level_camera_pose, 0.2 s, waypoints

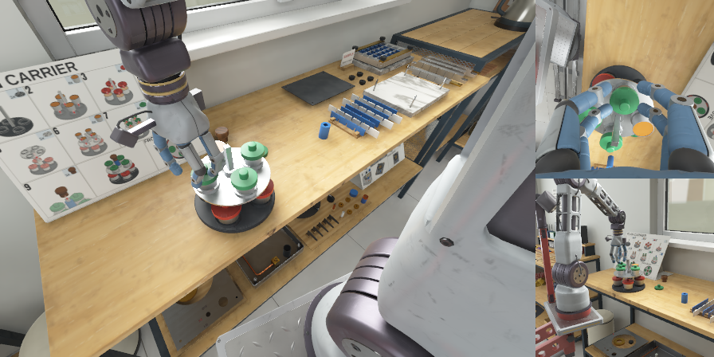R -138 309 303, 0 100 0, -81 0 59, 34, tips 19 -25 147, 18 25 147, -18 27 147, -18 -27 147. Base. Camera 462, 0 74 67, 100 0 0
R466577326500600500419500559034t500500500i500500500m500500500r500500500 B500500500

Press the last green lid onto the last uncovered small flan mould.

R466571330500600500421500561035m500499500r500501500
